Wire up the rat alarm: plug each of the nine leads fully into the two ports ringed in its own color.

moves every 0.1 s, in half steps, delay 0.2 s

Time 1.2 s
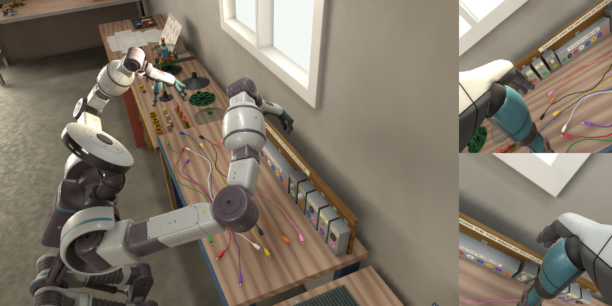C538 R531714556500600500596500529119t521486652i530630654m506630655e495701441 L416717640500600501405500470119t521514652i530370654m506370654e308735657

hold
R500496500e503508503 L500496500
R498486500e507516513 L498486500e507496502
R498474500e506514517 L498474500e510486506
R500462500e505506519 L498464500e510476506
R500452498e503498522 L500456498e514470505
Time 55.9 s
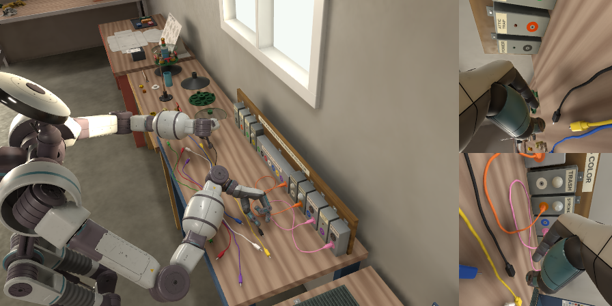C538 R517785504531563429593497538010t522537653i523579655m509554593e434773430 L450783671447564556429503429010t521463653i523420655m508446593e349749650

R497504497 L497504503
R500502500
R500502502498502500500
hold
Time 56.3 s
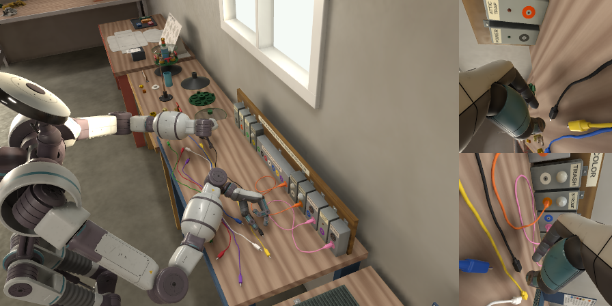C538 R515788502530563428593497536010t522537653i523579655m509554593e433775429 L448786674444563554432503427010t521463653i523420655m508446593e348750650

R500500500500500500500
hold
hold
L500500498
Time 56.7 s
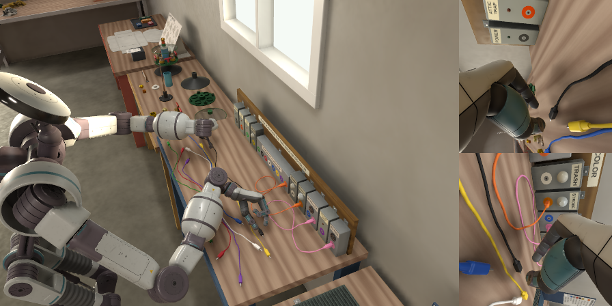C538 R515788502529563428594497535010t522537653i523579655m509554593e433775430 L448786674444563554432503427010t521463653i523420655m508446593e348750650

R500500498 L500500498
hold
hold
hold
R501510504 L498506500
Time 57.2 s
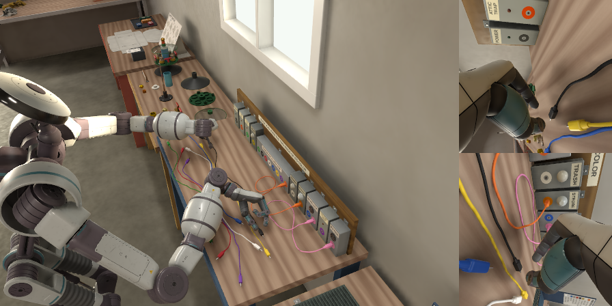C538 R515788502529563428594497535010t522537653i523579655m509554593e433775429 L448786674444563554432503427010t521463653i523420655m508446593e348750650

R501522506 L498514499
R501528504 L498522499500502500500
R502524501 L500522500
R502518500 L500520500
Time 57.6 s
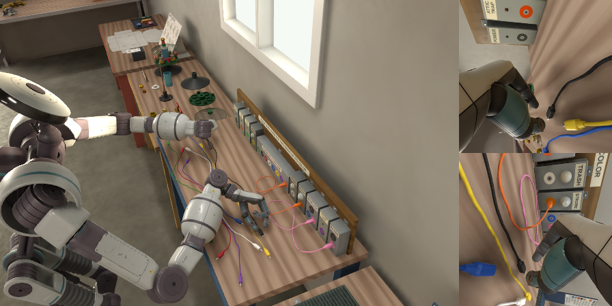C538 R515791503529563428594497535010t522537653i523579655m509554593e432776430 L447788674445563554432503427010t521463653i523420655m508446593e347751650

R500512500 L500518500
R502508500 L500516500
L500512500
R502506500 L500510500
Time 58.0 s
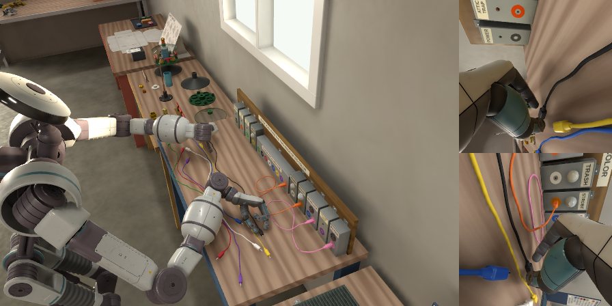C538 R515794503529563428594497535010t522537653i523579655m509554593e431777430 L447792674445563555431503427010t521463653i523420655m508446593e347753649

R500510500 L500508500
hold
hold
R498504500i500498500 L500504500t501498500i501502500
